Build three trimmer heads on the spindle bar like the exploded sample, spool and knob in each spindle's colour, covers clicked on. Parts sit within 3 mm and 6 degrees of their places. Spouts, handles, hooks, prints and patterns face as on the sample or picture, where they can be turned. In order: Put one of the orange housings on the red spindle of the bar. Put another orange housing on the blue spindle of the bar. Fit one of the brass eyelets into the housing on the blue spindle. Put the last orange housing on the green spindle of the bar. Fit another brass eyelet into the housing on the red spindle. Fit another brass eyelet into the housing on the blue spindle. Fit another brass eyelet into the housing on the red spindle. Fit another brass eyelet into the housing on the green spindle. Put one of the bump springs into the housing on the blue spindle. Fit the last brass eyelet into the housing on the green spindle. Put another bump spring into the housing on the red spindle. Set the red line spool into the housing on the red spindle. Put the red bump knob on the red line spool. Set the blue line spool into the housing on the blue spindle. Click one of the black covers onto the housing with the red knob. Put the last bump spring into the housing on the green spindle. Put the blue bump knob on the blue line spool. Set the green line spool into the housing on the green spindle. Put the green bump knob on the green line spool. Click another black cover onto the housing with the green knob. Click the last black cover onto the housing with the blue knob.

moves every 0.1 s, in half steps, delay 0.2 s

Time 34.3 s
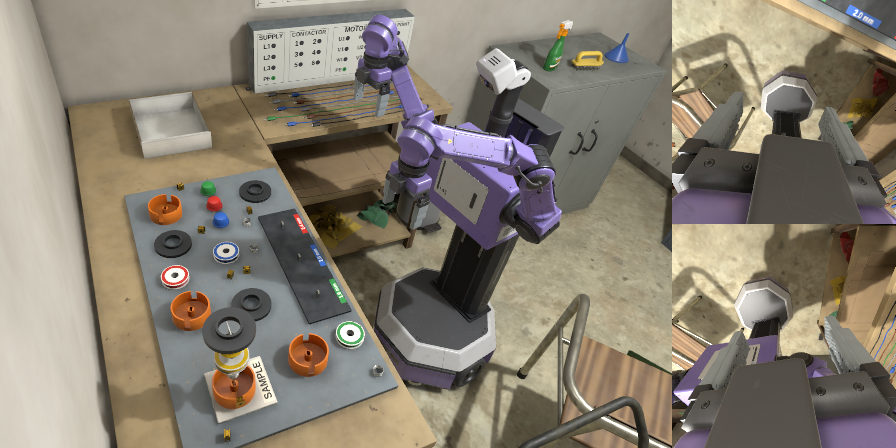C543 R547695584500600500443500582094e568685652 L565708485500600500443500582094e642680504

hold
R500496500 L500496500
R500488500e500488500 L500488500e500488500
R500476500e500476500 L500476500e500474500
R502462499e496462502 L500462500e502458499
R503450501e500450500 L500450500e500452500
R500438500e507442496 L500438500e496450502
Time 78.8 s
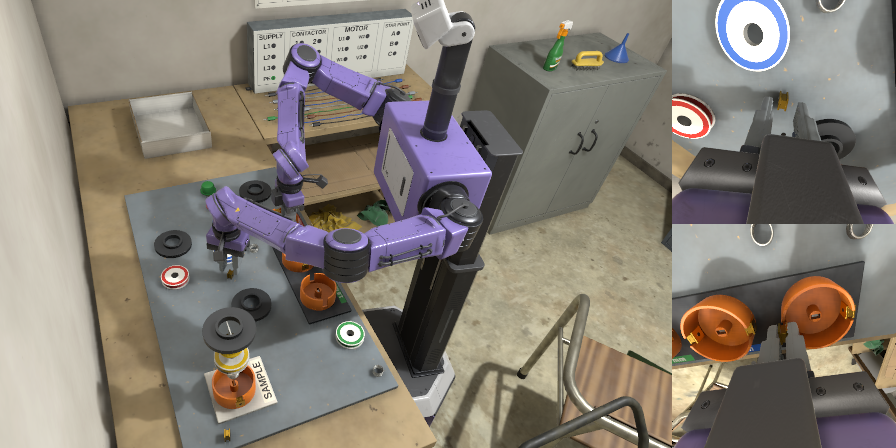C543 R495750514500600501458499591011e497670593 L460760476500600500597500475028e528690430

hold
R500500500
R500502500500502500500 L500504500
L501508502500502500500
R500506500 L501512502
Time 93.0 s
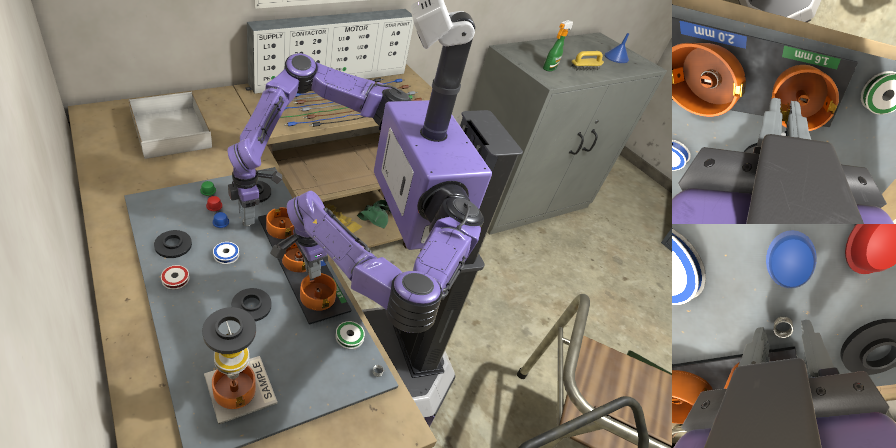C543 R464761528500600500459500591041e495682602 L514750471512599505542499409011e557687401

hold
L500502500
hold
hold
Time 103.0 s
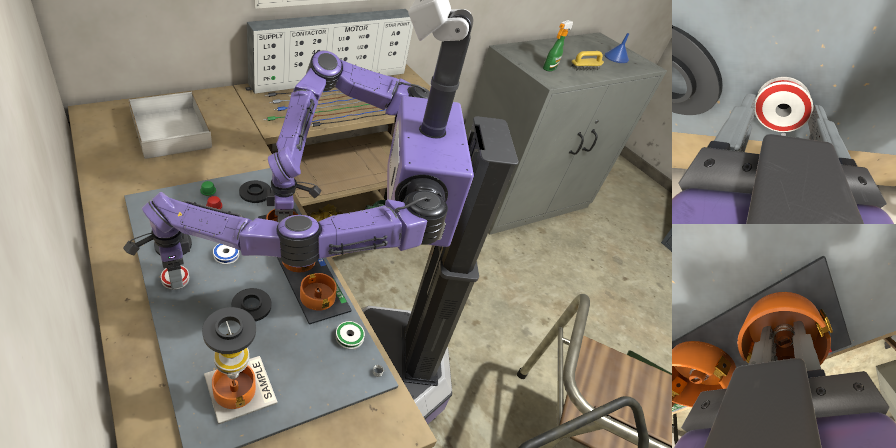C543 R491762524500600500488500599034e513677598 L425763471500600500537500407067e504697445

R500490500 L502492499
R500472500e503490505 L503478501
R498452501e507480508 L515454510500496500500
R495436503e510472510 L535432531501492502500
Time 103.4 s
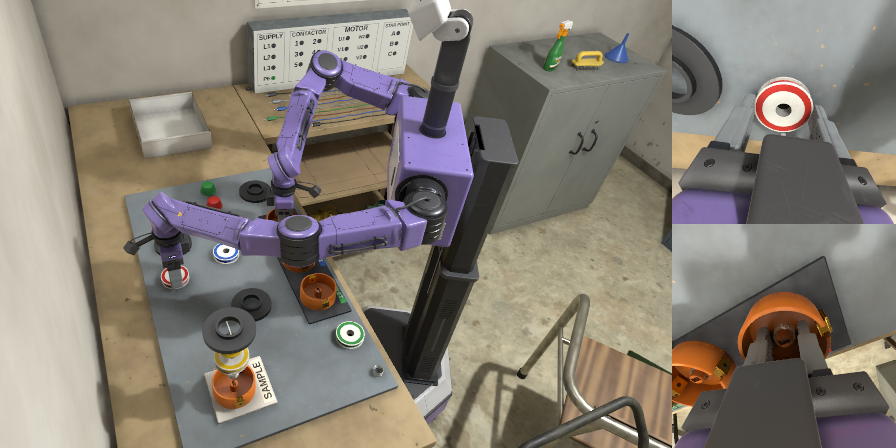C543 R490761523500600500488500599033e513676599 L425762471500600500537500407067e504697445

R472436511499496503500e509476513 L563424552500486500500
R434446525499490507500e505492518 L588430573500480500500e525458450
R391464539499484510523e500510521 L605446583501476497500
R361482549498480513500e494530517 L612460591501474497500
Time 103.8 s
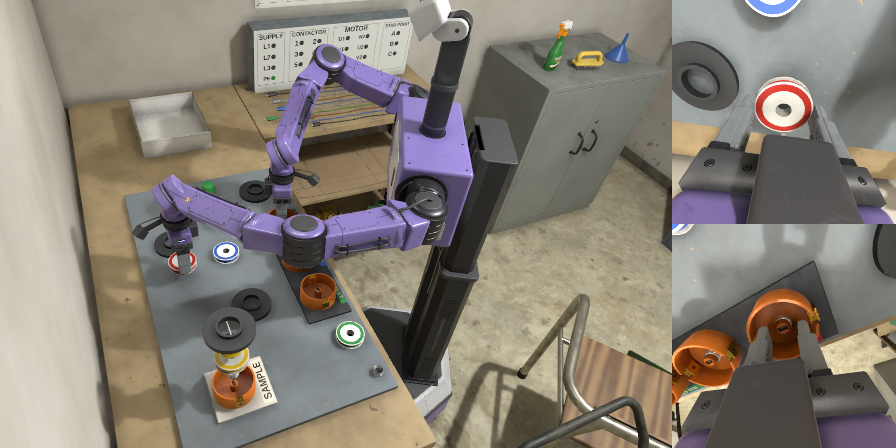C543 R484749526498600500484500599033e514672601 L437749480499600500546500411067e508689437

R346494555496478514500e491540512 L616470594501474497500
R339504557495478516500e488550502 L619478596501474497500
R346512555495478516500e486554492 L619484596501472497500
R357524551497480515500e487558480 L619490596501472497500
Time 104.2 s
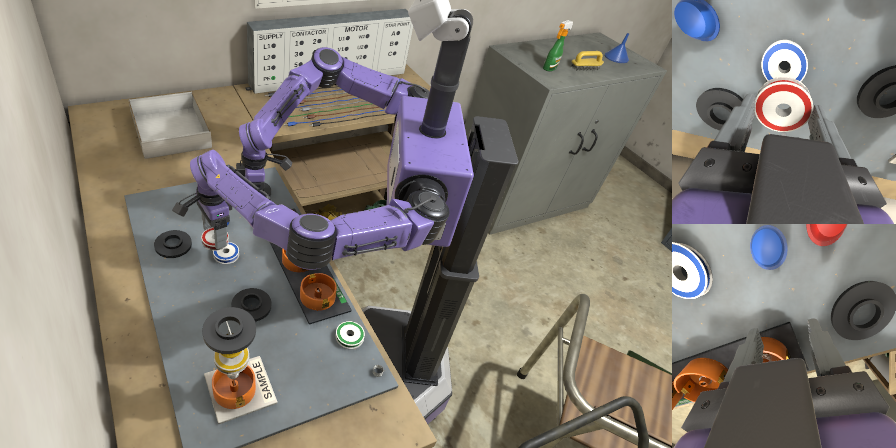C543 R460748534492600497473501596056e513678603 L454744495499600500558500418067e511683432

R387532539498484513500 L619498596501472497500
R428538526498490508500 L619506596500472500500
R465532510 L615514592500474500500
R487518505 L603522583500478500500e484484545
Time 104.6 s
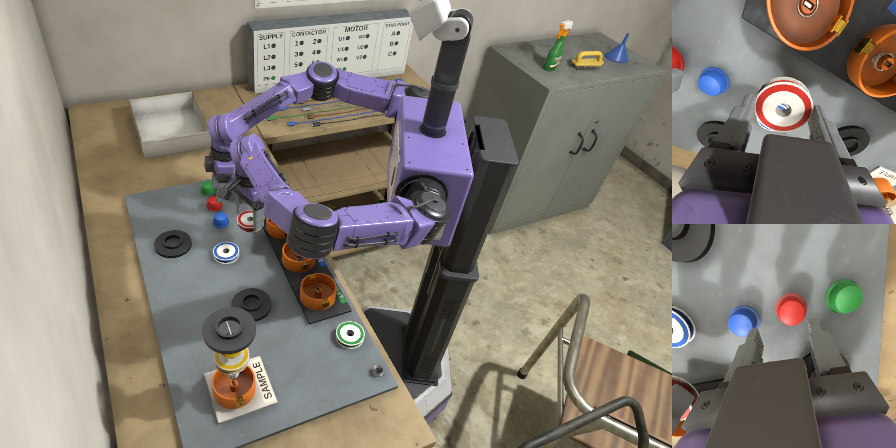C543 R439753542486599494463500593056e511687599 L475743511499600500571500429067e510677436

L578530562501484497500
L545536537501490497500
L520530516
hold
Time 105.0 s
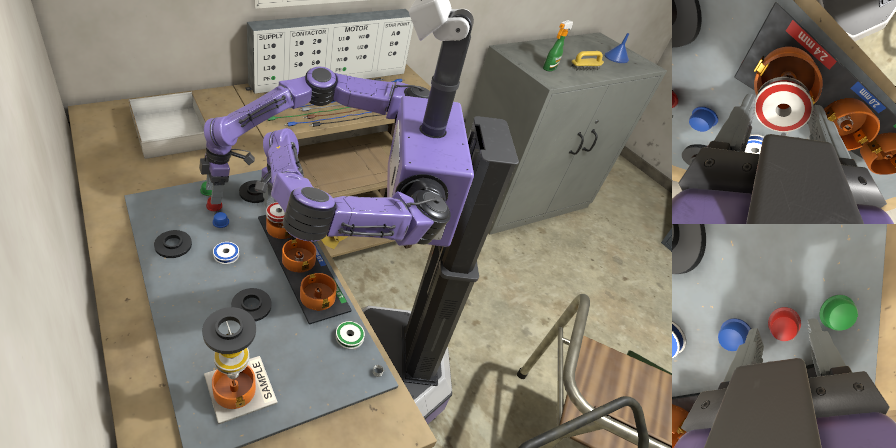C543 R438755543485599494463500593056e511689599 L489748523500600499578500438067e508675443

hold
hold
hold
hold
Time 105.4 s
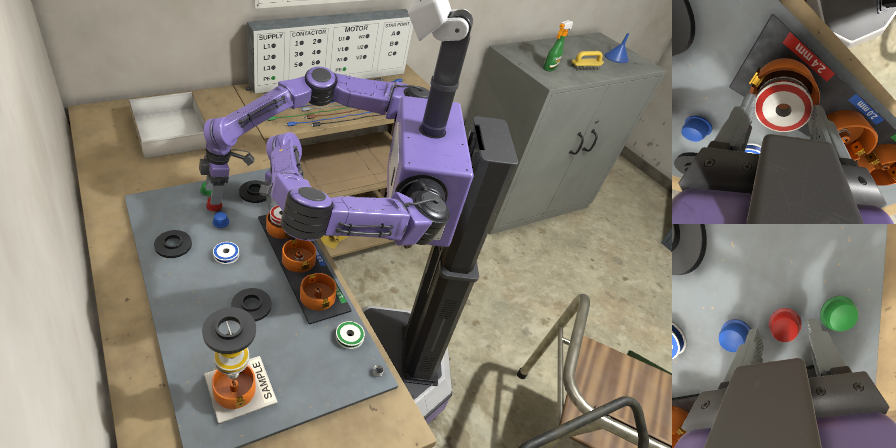C543 R438755542484599494463500593056e510689599 L490750524500600500578500438067e507676444

R500502500 L499502498
R502508499 L500506500
R502512499 L500508500
R502514499 L501510502
R500514500 L500510500
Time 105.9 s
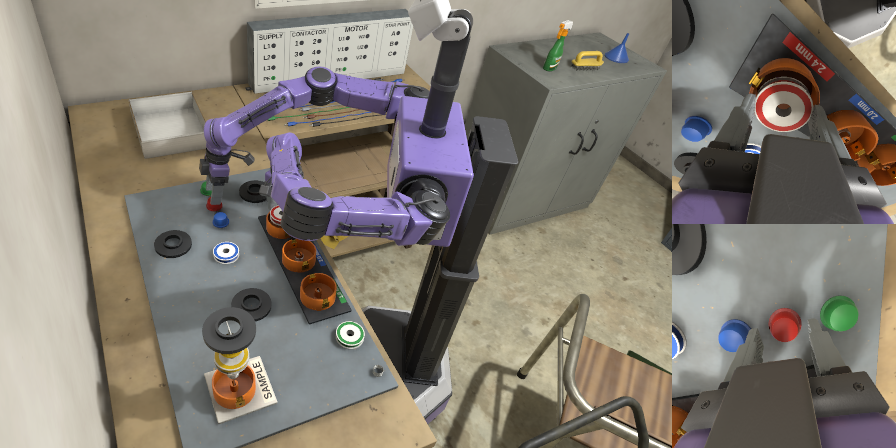C543 R438756542484599494463500593056e510689599 L490751524500600500578500438067e507676444

R500514500 L500512500
R500514500 L500510500
R500512500501498502500 L500508500
R501512502 L500508500
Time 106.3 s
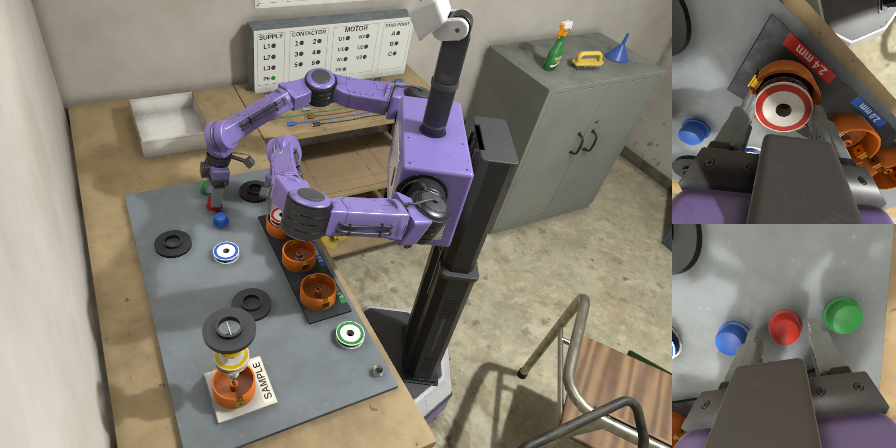C543 R438758542484599494463500593056e510690598 L490753524500600500578500438067e507677444

R501512502 L502508499
R500514500
R500514500
R500512500
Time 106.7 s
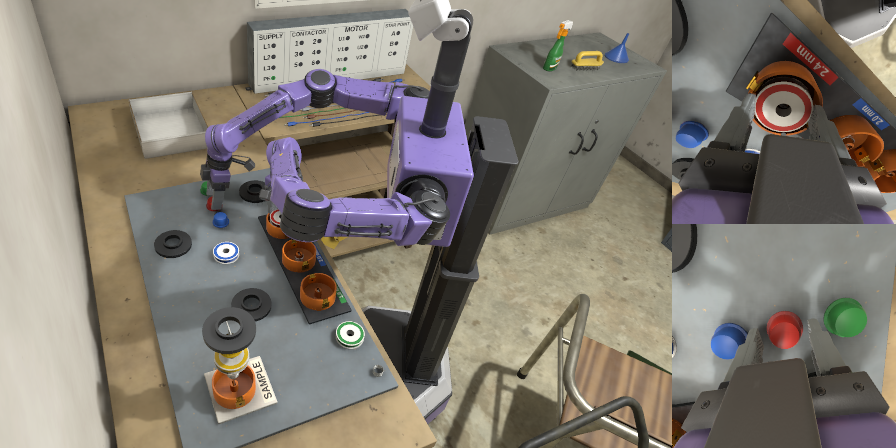C543 R438760542484598494462500593056e510691598 L490754524500600500578500438067e507678444

hold
hold
hold
R500500500500500500460
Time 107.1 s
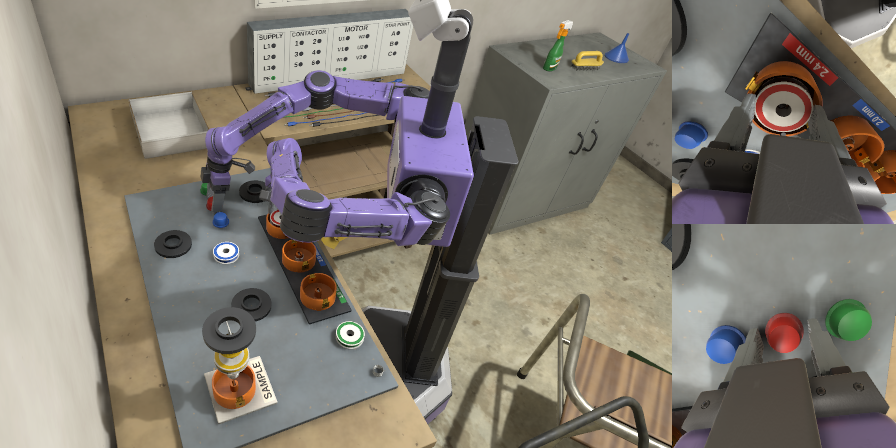C543 R438762542484598494462500592056e510692598 L490754524500600500578500438067e507678444

R500500500500500500460
R502500499500500500461
hold
hold
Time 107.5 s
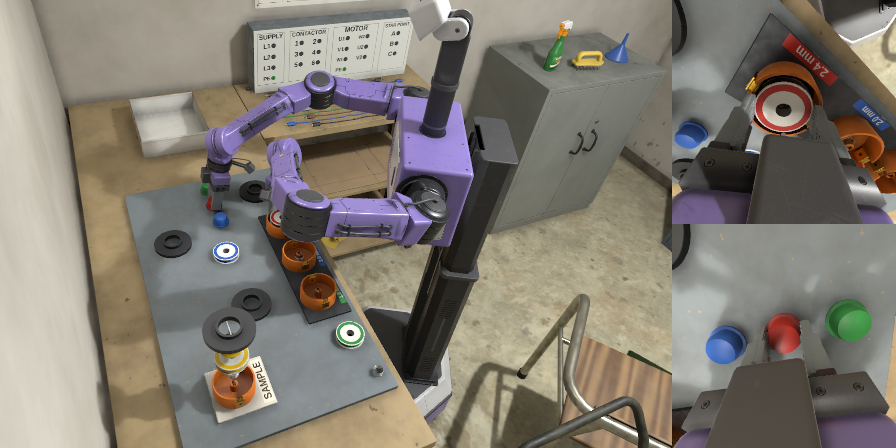C543 R438762542484598494462500592038e510692598 L490754524500600500578500438067e507678444

hold
hold
hold
L500502500500500500510
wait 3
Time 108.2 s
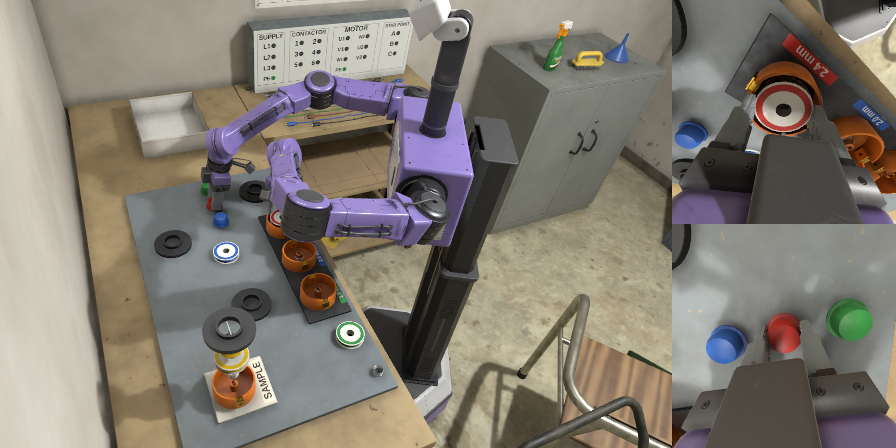C543 R438762542484598494462500592038e510692598 L490754524500600500578500438077e507678444

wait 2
L499494498500498500500
L496484497
R500492500 L480474484500490500500
R500476500 L453472464500480500500e512494473
R508452498e502480512 L423480440500468500509e515504462
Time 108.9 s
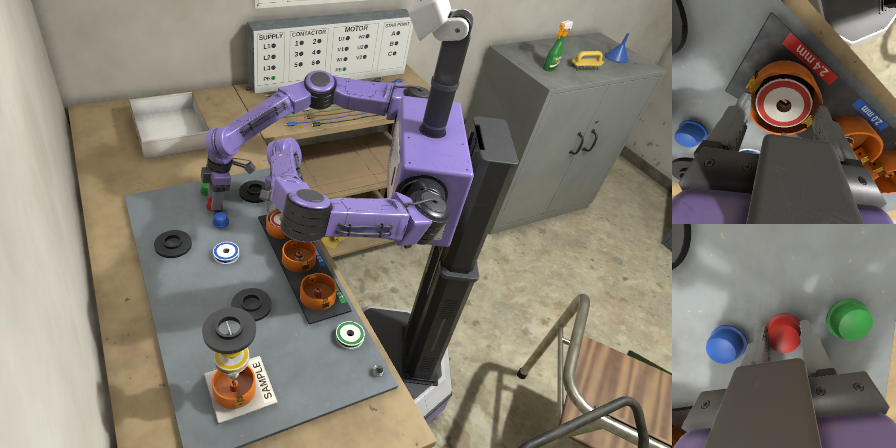C543 R438762542484598494462500592038e510692598 L490753523500600500579500439077e507676443

R525426491e505462522 L403492423500460500500e515510460
R556416478e510446535 L390506412500456500500e513514465
R592418468e516434541 L387516411500454500500e509516475
R623434457e520434541 L395528417500456500500e504526482
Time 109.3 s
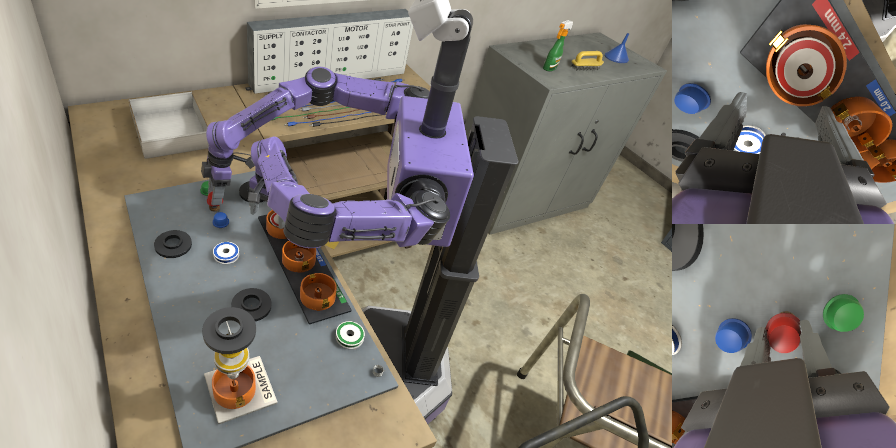C543 R440753541483598494462500593038e511686602 L476750513500600500589500455086e510678437

R638450452e523436533 L406538424499460503500
R646468449e520444519 L427546442499468503500
R647482448e517452511 L456544465499480503500
R640496452e513460499 L480534484
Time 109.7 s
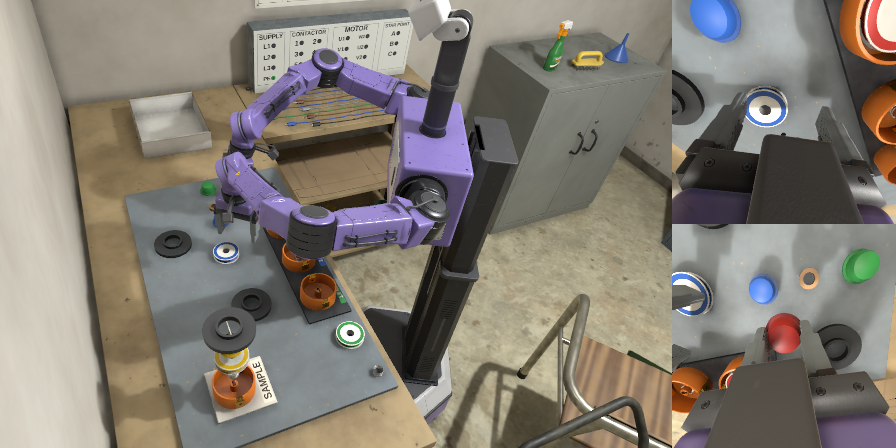C543 R461742534483598494462499592038e515675608 L458755498500600500598500480086e510682435

R629506456e509468491 L495518498
R600518466e504480486
R564526479e499496489
R531524490
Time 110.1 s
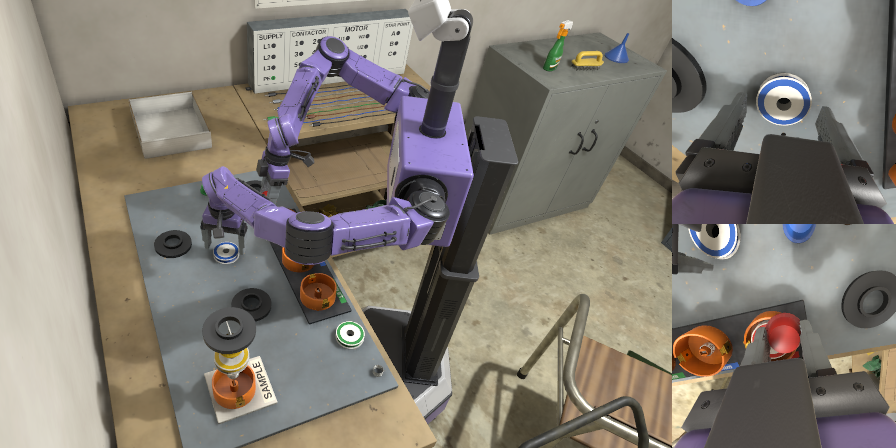C543 R484741525483598494462499592038e517668607 L454760495500600500599500486086e509684435

R511516496
L500500500
hold
hold
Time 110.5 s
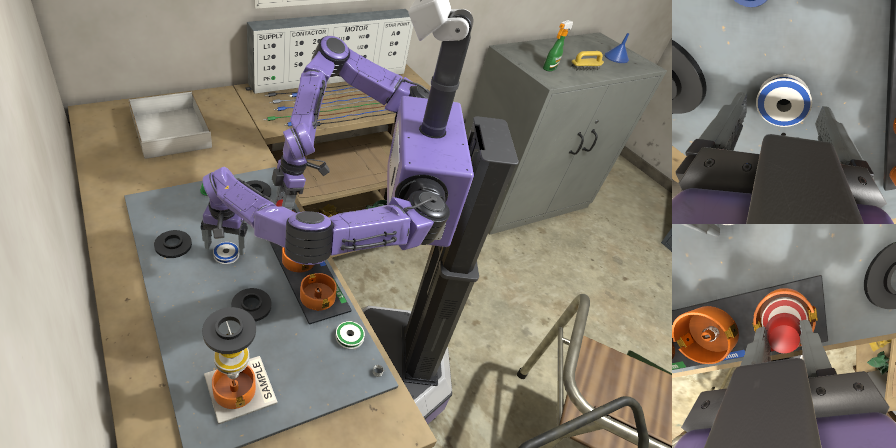C543 R490745523484598494462499592038e516669606 L454760495500600500599500486086e509684435

L500500500
R498502501 L500504500
R498506501 L501508502
R498510501 L503510501
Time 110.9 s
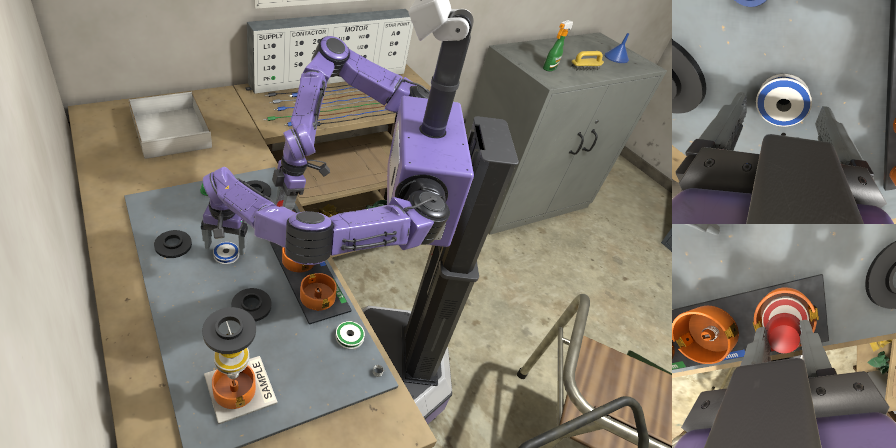C543 R490745523484598494462500592038e516669606 L454761495500600500599500486086e509685435

R500512500 L501510502
R500514500 L500508500
R500514500 L500508500
R500514500 L500506500
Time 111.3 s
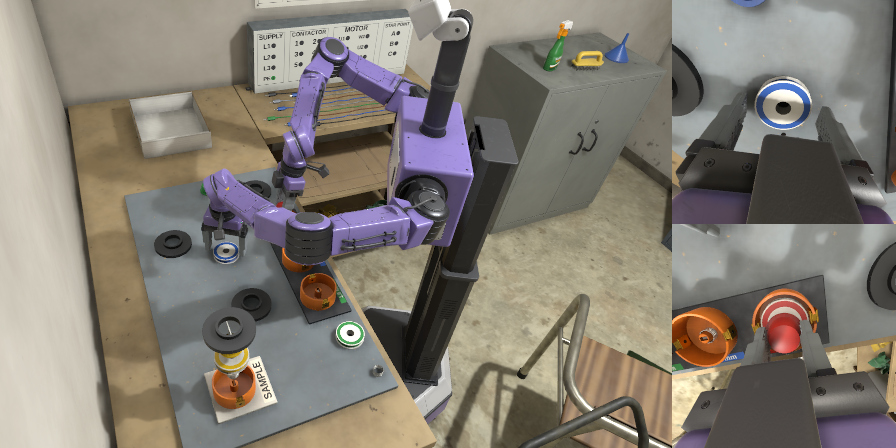C543 R490747523484598494462500593038e516670606 L454762495500600500599500486086e509685435

R502512499
R502512499 L500502500
R500512500
R500512500 L500500500500500500460
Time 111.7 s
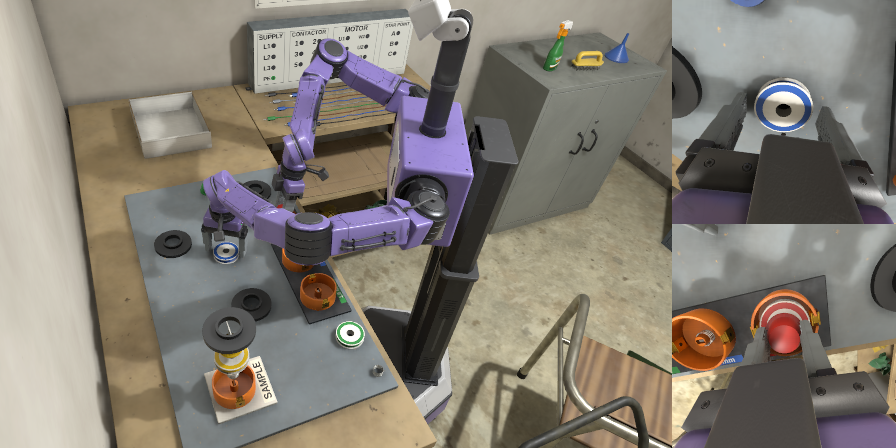C543 R490749523484598494462500592038e516671605 L454763495500600500599500486086e509685436

R500512500 L500500500500500500460
R500512500 L500500500500500500460
R500512500 L500500500500500500490
R500510500 L502500499500500500490
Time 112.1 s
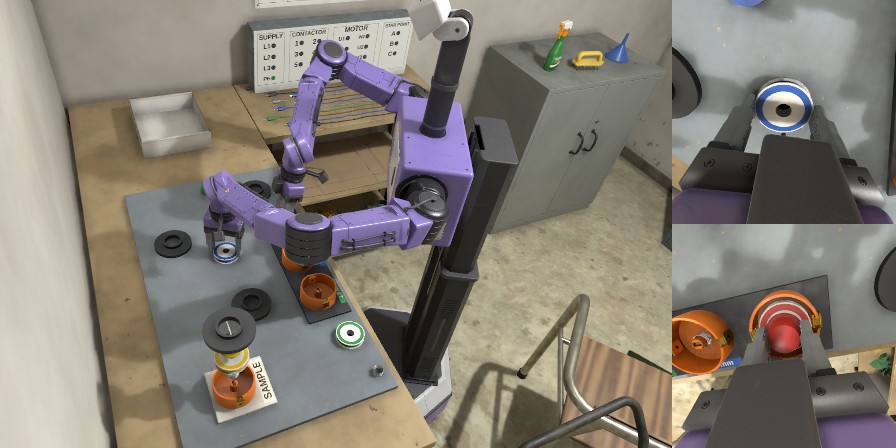C543 R490752523484598494462500592038e515672605 L454763495500600500599500486067e509686436

L502500499500500500490
hold
L500500500
hold
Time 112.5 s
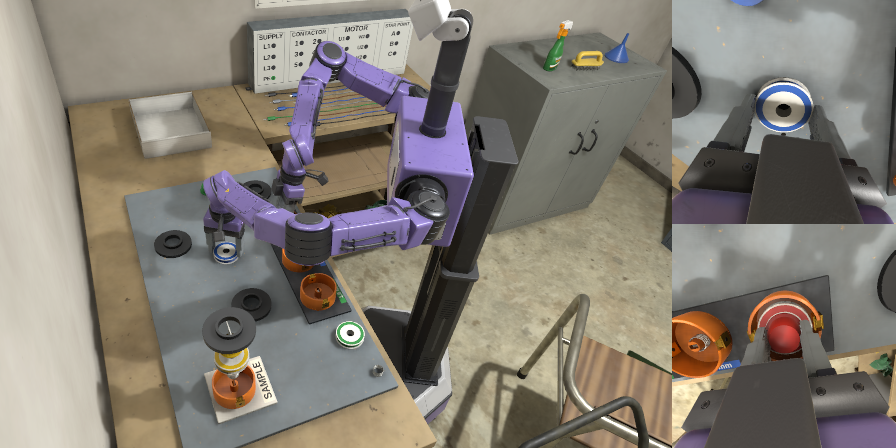C543 R490753523484598494462500592038e515672605 L454763495500600500599500486067e509685435

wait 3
R501500502500500500512 L500488500
R501498502 L503476501
R500486500e501500506 L516454500500496500500
R501470502 L534440500500490500500
R496458509 L563434497500480500500
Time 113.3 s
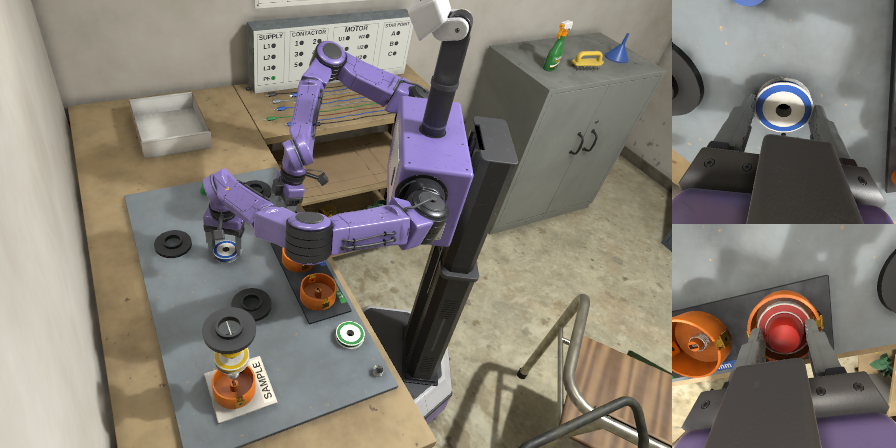C543 R490752523484598494462500592050e515672605 L455760495499600500599500486067e510684435

R489456522501500497500 L588440495501474497500e539458455
R469468551502502495500 L606452494501468497500e545462450
R450482583503502489518 L615464494501466497500e547472449
R435500609504500486500 L616474495499464498500e547472453
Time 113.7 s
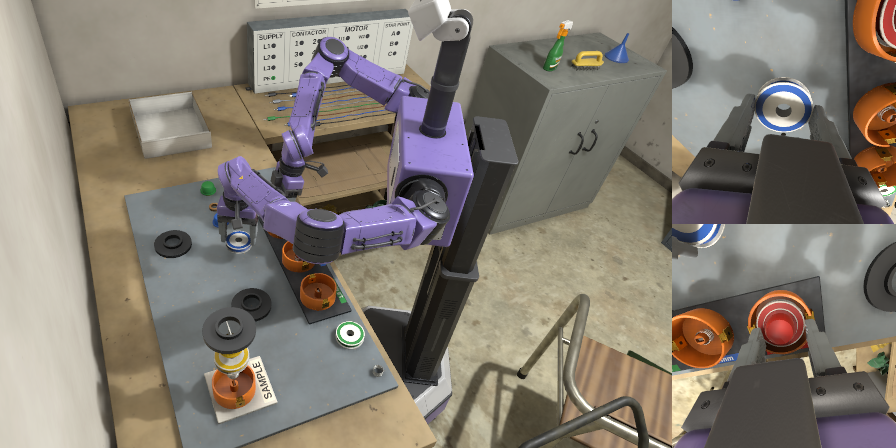C543 R488745527485599494462500593050e517670609 L468749495499600500600501500067e516676427

R428514622506500485500 L619482496499464498500e546478459
R426530627506500485500 L619492496499464498500e543482462
R428540622507500487500 L613500495499466498500e539488467
R439554604505500488500 L597510494501470497500e531494474
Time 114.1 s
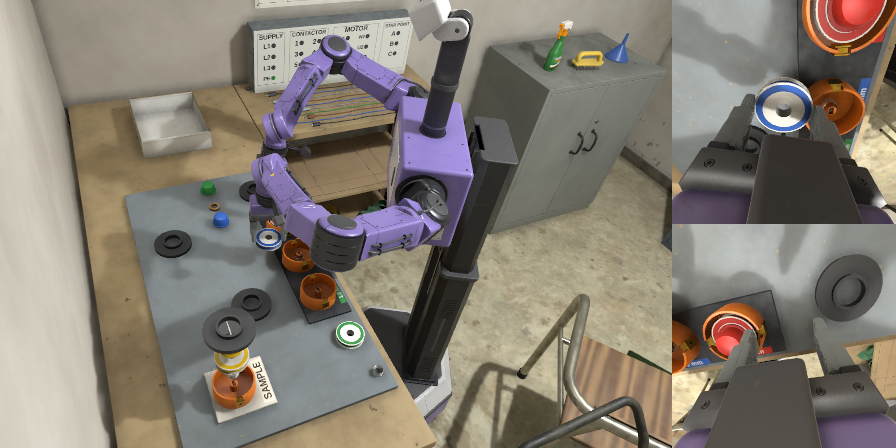C543 R474748550495600497462501593068e519675621 L491745494499600500597501524067e524672419

R451560582504500491500 L576516497501476497500e520500482
R469556551504500495500 L547522499
R482544526504500498500 L524524498499494498500
R495526507 L508518498
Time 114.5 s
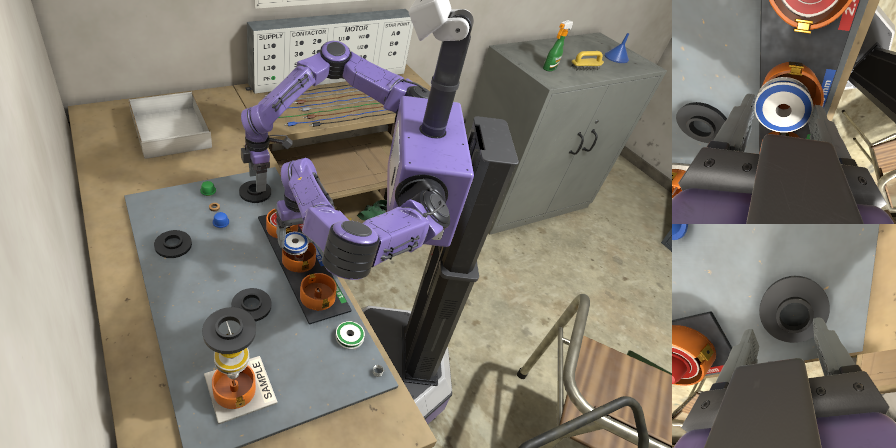C543 R467757563500600499462501593068e520682625 L503748493500600500593500536067e529672416

hold
hold
hold
R501500502
